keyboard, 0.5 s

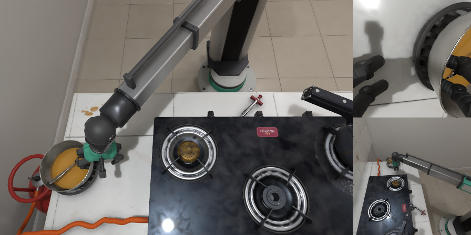R -286 731 160, -33 94 -8, -91 -34 -23, 66, tips 18 -41 142, 18 41 142, -18 41 142, -18 -41 143. Camera 785, -3 92 39, 100 4 0

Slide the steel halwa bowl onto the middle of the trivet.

> d1 x2
